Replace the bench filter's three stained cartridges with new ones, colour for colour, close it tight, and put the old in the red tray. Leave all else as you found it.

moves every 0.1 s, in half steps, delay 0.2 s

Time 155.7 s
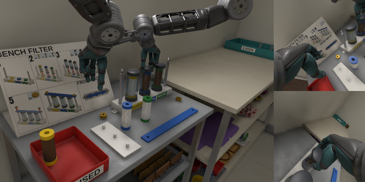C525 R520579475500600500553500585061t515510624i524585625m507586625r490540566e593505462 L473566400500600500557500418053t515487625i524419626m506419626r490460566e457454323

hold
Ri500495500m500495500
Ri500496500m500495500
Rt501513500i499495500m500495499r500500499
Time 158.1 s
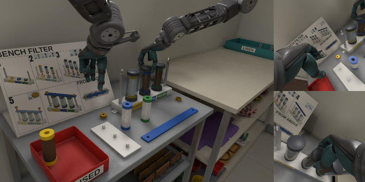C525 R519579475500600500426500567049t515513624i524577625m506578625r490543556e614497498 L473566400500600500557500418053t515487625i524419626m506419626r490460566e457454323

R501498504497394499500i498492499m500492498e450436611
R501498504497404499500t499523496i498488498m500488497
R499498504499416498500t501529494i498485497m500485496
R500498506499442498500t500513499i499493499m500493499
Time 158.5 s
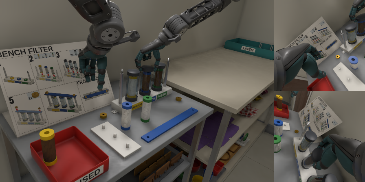C525 R519578475500600501400500494050t514513624i524578625m507579625r490543556e610486520 L473566400500600500557500418053t515487625i524419626m506419626r490460566e457454323

R498498507499472498500t500499500i500501500m500501500
R499498504499512498500t499497500i500503500m500503500
R499500503499546498500t499495500i500504500m500504500e559538456
R502502499500576500500t499494500i500507500m500506500r500499503e576554428
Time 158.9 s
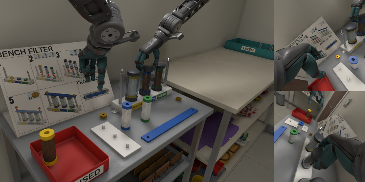C525 R519578475499600500412499453051t515513624i524579625m507580625r490543556e598476533 L473566400500600500557500418053t515487625i524419626m506419626r490460566e457454323

R498500501501594502500t500497500i499507500m500504500r500499505
R498500501501608502500i499503500r500499505e559564396
R500500500501616502500r500499505
R498498501503618503500i500499500r500499505e511562381
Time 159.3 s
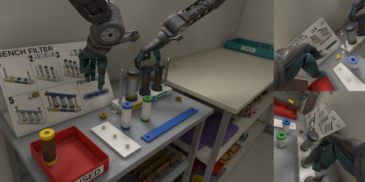C525 R519578475500600500400500497064t514507624i524586625m507585625r490542559e610485520 L473566400500600500557500418053t515487625i524419626m506419626r490460566e457454323

R497500499503620501500t501501500r500499504
R498500501501620502500e469552377
R499500498501620502500m499500500
R499500498503618501500e441534383
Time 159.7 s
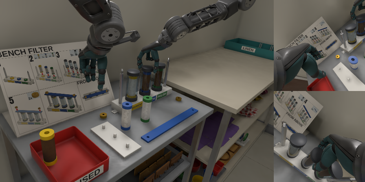C525 R519579476500600500429500570064t515507624i524586625m507586625r490541565e614497498 L473566400500600500557500418053t515487625i524419626m506419626r490460566e457454323

R497500497503618501500e425524397
R497500499503612501500t500505500i500495500m500495500
R497498499500598500500e429508425
R499500496500572500500t501500500i500495500m500495500
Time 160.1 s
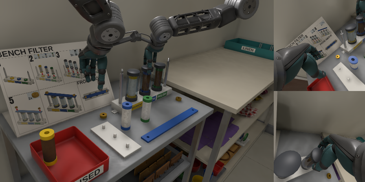C525 R520579476500600500503500600063t515508624i524586625m506586625r490540566e604505475 L473566400500600500557500418053t515487625i524419626m506419626r490460566e457454323

R496498501500538500500t501499500i500495500m500495500
Rt501505500i500498500m500498500
R500500500t501522498i499492499m500492498r500500498
Rt503539491i499484497m500485495r500500497
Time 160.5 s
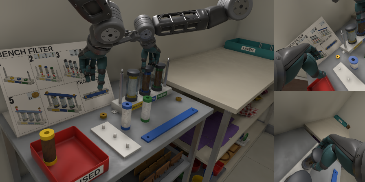C525 R520579476500600500552500585056t515509624i524580625m506579625r490540566e594505464 L473566400500600500557500418053t515487625i524419626m506419626r490460566e457454323

R500500500502496499500t504546485i498479495m500480493r500500497
R501498502502472499500t504543487r500500497
R499498504500444500500t503538490i498482497m500482495r500500497
R499498504500412500500t502532492i499485497m500486496r500500497e558496575
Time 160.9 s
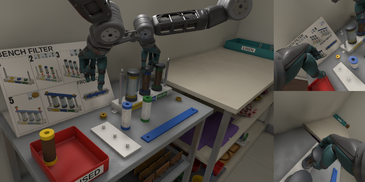C525 R520579475500600500552500585049t515514624i524578625m506577625r490540563e593505463 L473566400500600500557500418053t515487625i524419626m506419626r490460566e457454323

R499498504502392499500t501524495i499490498m500490497r500501497
R499498504501382497500t501516498i499494500m500494499r500501497
R499498503501380497500t500511499i499497500m500496500r500501497e557468618
R499498503499380498500t499509500i499498500m500498500r500501498
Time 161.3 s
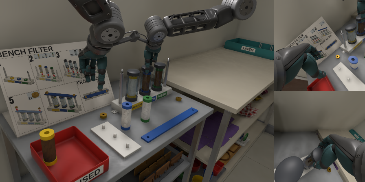C525 R520579475500600500501500600049t515513624i524577625m506577625r490541559e604505476 L473566400500600500557500418053t515487625i524419626m506419626r490460566e457454323

R499498503499380498500t499510499i499496499m500496499e534450626
R501498502499380498500t499515498i499494499m500494498r500501500
R501498502500380500500t500524495i499489498m500490497e500438619
R501498502498384501500t500531493i499486498m500487496
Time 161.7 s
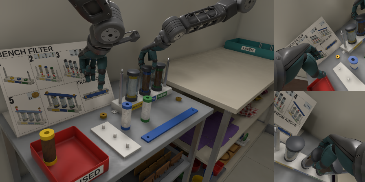C525 R519578475501600500427500569051t516512625i524578625m506578625r490542556e613497499 L473566400500600500557500418053t515487625i524419626m506419626r490460566e457454323

R501498502497388499500m500486496
R500496500497400499500i498483497m500484496r500500499e428432602
R500496500499412498500t499526495i498485498m500486497
R499496504499440498500t500512499i499493500m500494499
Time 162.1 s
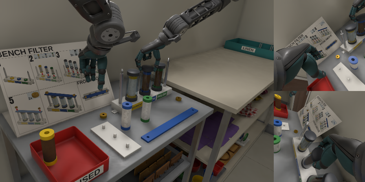C525 R519578475500600501400500495049t516514624i524578625m506578625r490543556e610485521 L473566400500600500557500418053t515487625i524419626m506419626r490460566e457454323

Rt501500500i500501500m500501500r500500501
R501498502499512498500t500498500i500503500m500503500
R500500500500548500500t499496500i500504500m500504500
R501500497500576500500t499494500i500506500m500506500r500499503
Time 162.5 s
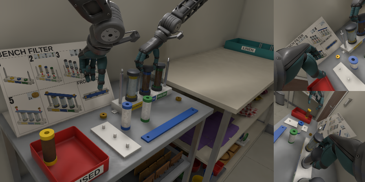C525 R519578475500600500411500454051t517513625i524579626m506579625r490543556e596476533 L473566400500600500557500418053t515487625i524419626m506419626r490460566e457454323

R504500499501594502500t499495500r500498506e581564405
R501500502501604502500t499498500i500502500r500498506
R501500502501612504500t499501500r500499505
R500500500501618502500r500500504e513560381
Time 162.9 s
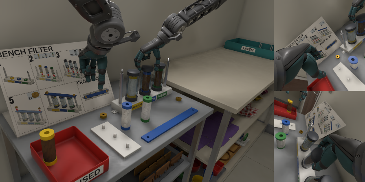C525 R519578475501600500400501498063t516507625i524586626m506585625r490542560e610486520 L473566400500600500557500418053t515487625i524419626m506419626r490460566e457454323

R499500498503620501500
R497500499503618503500r500500501e469552377
R501502497503618501500
R499500498501620502500
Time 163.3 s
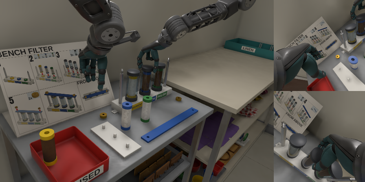C525 R519578476500600499429501570063t515507625i524586626m506585625r490541566e614497498 L473566400500600500557500418053t515487625i524419626m506419626r490460566e457454323

R497498499501620502500e429524385
R499500496503612501500t500509500i500491500m500495500
R499500498502596499500t500499500
R499500496500558500500i500495500m500495500
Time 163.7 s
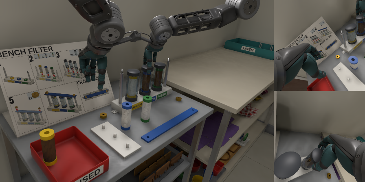C525 R520579476499600499504501600063t515508625i524586626m506585625r490541566e604505473 L473566400500600500557500418053t515487625i524419626m506419626r490460566e457454323

R498498501500496500500i500498500m500495500
R500500500501438497500t501516499i499492499m500493499r500500499e540500554
R500500500501402497500t503535494i498483497m500486496r500500497
R496498501499388498500t504549484i497475493m500479492
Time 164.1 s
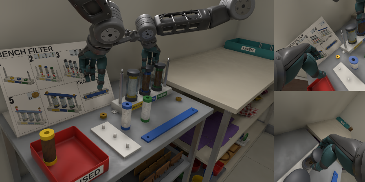C525 R520578476500600500542500591056t515507625i524578626m506579625r490541566e596505464 L473566400500600500557500418053t515487625i524419626m506419626r490460566e457454323

R498498501500382500500t504545486m500481493r500500497e566474614
R498498501500380500500t503543487i498474493m500480493r500500497
R498498501499380498500t502537490i499478495m500483495
R498498501499382498500t501529494i499482497m500487497r500501497e527448624
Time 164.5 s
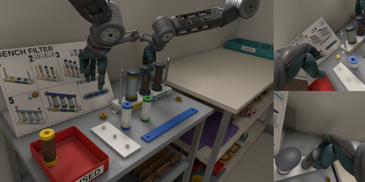C525 R520578476500600501471500596049t516513625i523577625m506576625r490541562e609503482 L473566400500600500557500418053t515487625i524419626m506419626r490460566e457454323

R500498500497382499500t500520497i498487498m499491498
R502498499497384499500t499514498i498489498m499494499r500501497
R502498499497390499500t499510499i499491499m500495499e466438612
R502498499499396498500t498507499i499492499m500496499r500501498
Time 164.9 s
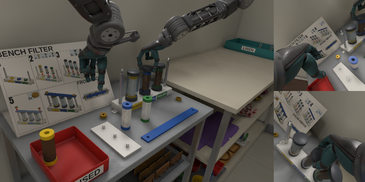C525 R519578476500600501410500543050t516512625i525577626m506577625r490542559e615493507 L473566400500600500557500418053t515487625i524419626m506419626r490460566e457454323

R502498499499408496500t499509499i499490499m500494499
R503498501499424496500t500508499i499492499m500495499
R503498503497454499500t500502500i500498500m500498500r500500501
R503498503499486498500t500499500i500501500m500501500r500499501
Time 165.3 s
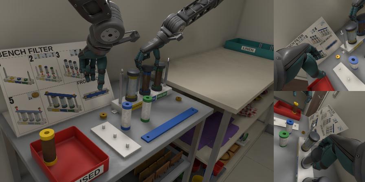C525 R519578475499600501404500472051t515512624i524578626m506578625r490543556e605481527 L473566400500600500557500418053t515487625i524419626m506419626r490460566e457454323

R503500501499526498500t500496500i500503500m500503500
R502500499499558498500t500494500i500505500m500505500e567546444
R503502497500582500500t500496500i500507500m500507500r500499504
R498500501501594502500t500499500i499506499r500499505
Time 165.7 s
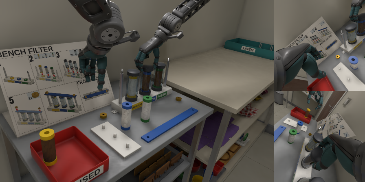C525 R518577475500600500408500460055t515510624i524580626m506580626r490542557e601478531 L473566400500600500557500418053t515487625i524419626m506419626r490460566e457454323

R498500501501604502500i499502500r500499506e553560392
R499500503501612504500t500501500i500499500r500499505
R496498501501618504500m500499500e506558379
R497500499501620502500r500500502
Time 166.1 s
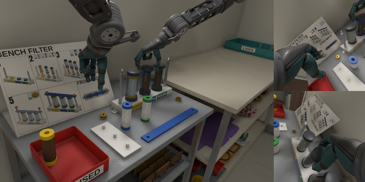C525 R520578475501600500402501520065t515507624i524587625m506586625r490541562e615490513 L473566400500600500557500418053t515487625i524419626m506419626r490460566e457454323

R496498501503622501500
R500500500503622501500e451542373
R501500497501620502500
R498500501503620501500t500501500m500499500
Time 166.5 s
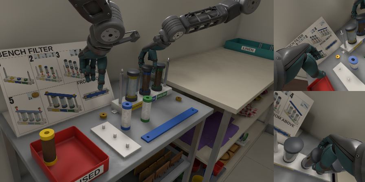C525 R519578476500600499448501585063t515507624i524586626m506586626r490540566e614500488 L473566400500600500557500418053t515487625i524419626m506419626r490460566e457454323

R499500498500612500500t500505500i500496500m500495500e421510403
R499500496500596500500t500501500
R500498500502564499500t500499500i500496500m500495500
R499500498502530499500i500495500m500496500
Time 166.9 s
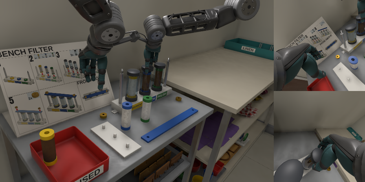C525 R520578476500600499526501597061t515509624i524585626m506584626r490540566e600505466 L473566400500600500557500418053t515487625i524419626m506419626r490460566e457454323

Ri500495500
Rt501514499i499494499m500494498r500500499
R498498501500500500500t500505500i500499500m500499500r500500501
R498498501500494500500t500506500i500496500m500496500r501500500
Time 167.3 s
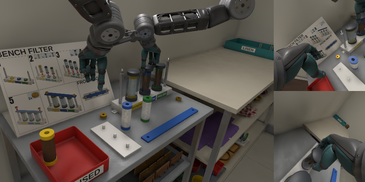C525 R520578476500600500553500585055t515508624i524578626m506578626r490540566e594505460 L473566400500600500557500418053t515487625i524419626m506419626r490460566e457454323

R498498501500468500500t501524497i499486498m500487497r500500498
R498500501500436500500t503541489i498478495m500479493r500500497
R498498501500408500500t504543487i498477494m500478492r500500497e567498576
R498498501499392498500t503537490i498481495m500482493r500500497
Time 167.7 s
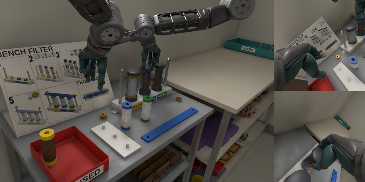C525 R520578476500600500546500589050t515511625i524576626m506577626r490540565e595505461 L473566400500600500557500418053t515487625i524419626m506419626r490460566e457454323

R498498501499384498500t502530494i498485497m500485496r500500497
R500498500499382498500t502522497i498489498m500489497r500500497e562470620
R500498500500382500500t501516498i498492499m500492498r500500497
R500498500500382500500t500511499i499494499m500494498r500501497
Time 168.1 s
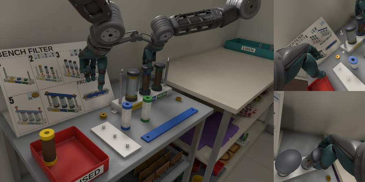C525 R519578476500600500476500597049t515512624i525576625m506576625r490540561e609503478 L473566400500600500557500418053t515487625i524419626m506419626r490460566e457454323

R502498499499382498500t499508499i499496499m500496499e515444626
R502498499499384498500t499506500r500501498
R500498500497388499500t499511499i499492499m500492498r500501499
R500498500497394497500t499520497i499488498m500489497e448436612
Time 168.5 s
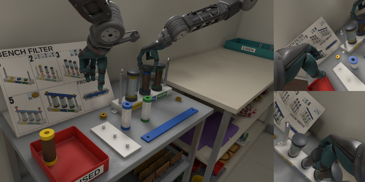C525 R519578475500600501412500548051t516512624i524577625m506578625r490541558e616495503 L473566400500600500557500418053t515487625i524419626m506419626r490460566e457454323

R500498500497406497500t500528495i498484497m500485496r499501500
R501496502497418499500t501523497i498487498m500487497
R501498504499446498500t500509499i499495499m500495499r500500499
R499498504t500499500i500501500m500501500r501499500e458472532
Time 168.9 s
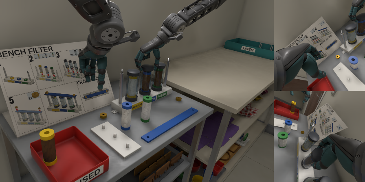C525 R519578475500600501403500476049t515512624i524577625m506577625r490542557e607483525 L473566400500600500557500418053t515487625i524419626m506419626r490460566e457454323

R501498502499518498500t499496500i500503500m500503500e512508492
R498498501498552501500t499495500i500504500m500504500
R501500497500580500500t499494500i500507500m500507500r500499504e584560419
R500502500500592500500t500498500m501505500r500499505
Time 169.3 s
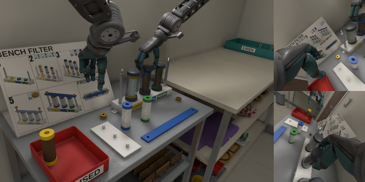C525 R519577475500600500409500458054t516511625i524580625m505579626r490542556e600477531 L473566400500600500557500418053t515487625i524419626m506419626r490460566e457454323

R497500503501602502500i500503500r500499506
R497502503501612504500t500501500r500500505e535562384
R498500501503618503500r500500504
R498500501503620501500e487556375
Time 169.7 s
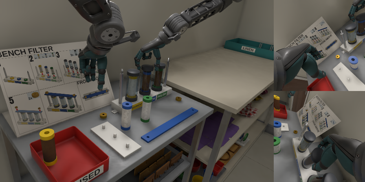C525 R519577475501600499401501516064t515507625i524586625m506585626r490540562e614489514 L473566400500600500557500418053t515487625i524419626m506419626r490460566e457454323

R500500500501620502500
R498500501501620502500
R499502498503620501500e435534383
R499502498502620499500e420524399
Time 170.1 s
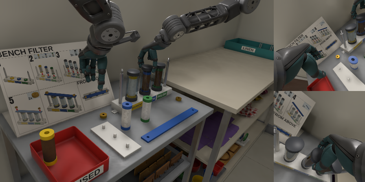C525 R519578476500600499444500583064t515507625i524586625m506586626r490540565e614500490 L473566400500600500557500418053t515487625i524419626m506419626r490460566e457454323

R498500501502614499500t500510500i500495500m500495500
R499498498500600500500
R501500496500558500500t500499500i500495500m500495500
R500498500502496499500i500495500m500495500e501500508
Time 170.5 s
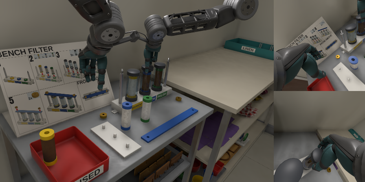C525 R520578476500600500522500598061t515509625i524585625m506584626r490540566e601505469 L473566400500600500557500418053t515487625i524419626m506419626r490460566e457454323

R499498504502440499500t501505499i499497500m500497499e540500554
R499500503499404498500t502527496i499489499m500489497r500500498
R499500498499388498500t503544488i498481496m499481494r500500497
R500498500499382498500t503547485i498478495m499478493e566476614
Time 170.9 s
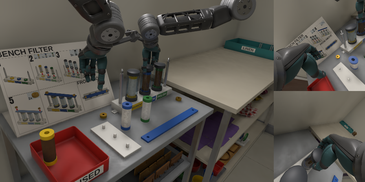C525 R520578476500600501529500596053t515510625i524578625m506578625r490540566e599505467 L473566400500600500557500418053t515487625i524419626m506419626r490460566e457454323

R501498502499382498500t503544486i498478495m500477493r500500497
R501498504499382498500t502539489i498480496m500479494r500500497e541456628
R501498502500380500500t500532492i498485497m500484496
R501498502499380498500t499524495i499489498m500488497r500500497
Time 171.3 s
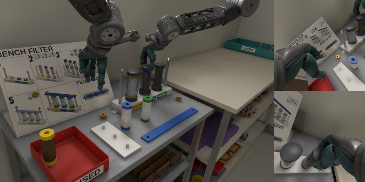C525 R519578475500600500452500588048t516514625i524577625m506578625r490540562e612501488 L473566400500600500557500418053t515487625i524419626m506419626r490460566e457454323

R501498502499384498500t497516497i499493499m500492498e489438619
R501500502497390499500t497512498i499494499m501493498r500501497
R499498503497396499500t497509499i499496500m501495499
R499498503497408499500i499495499m500494499e420434596
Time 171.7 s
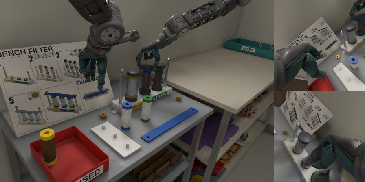C525 R519577475500600501403500524049t516513624i524578625m506578625r490540558e614490512 L473566400500600500557500418053t515487625i524419626m506419626r490460566e457454323

R499498504499424498500t499508499i500496499m500494499r500501500
R500498506499454498500t500503500i500499500m500498500r500500501
R498498505499488498500t500499500i500501500m500501500
R498500501499528498500t499497500i500503500m500503500r500499500
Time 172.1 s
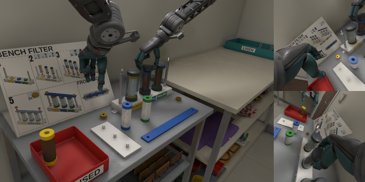C525 R519577474499600500408500460051t515513624i524578625m506579625r490542557e601478531 L473566400500600500557500418053t515487625i524419626m506419626r490460566e457454323

R498500501500558500500t500495500i499505500m500505500r500499500
R501500497500580500500t499494500i499506500m500506500r500499504e582562415
R501500502501594502500t499497500m500504500r500499506
R496500501501604504500t499500500i500502500r500499506e551562393
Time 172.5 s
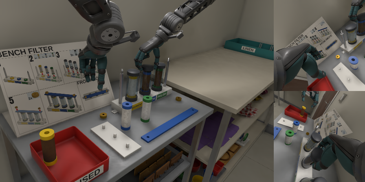C525 R519577475500600500404500471057t516510624i524582625m506582625r490541557e605481527 L473566400500600500557500418053t515487625i524419626m506419626r490460566e457454323

R498502501501612502500r500500504
R496500499501618504500t500501500r500501503
R497500499501620502500e486556371
R499500498503620501500
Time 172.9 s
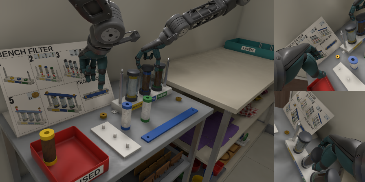C525 R519577476500600499408501539064t515507624i524586625m506586625r491540564e616493507 L473566400500600500557500418053t515487625i524419626m506419626r490460566e457454323

R498498501503620501500e448540376
R499500498501620502500
R499500498501620502500t500501500i500499500m500499500
R499500498502612499500t500505500i500495500m500495500e421510403
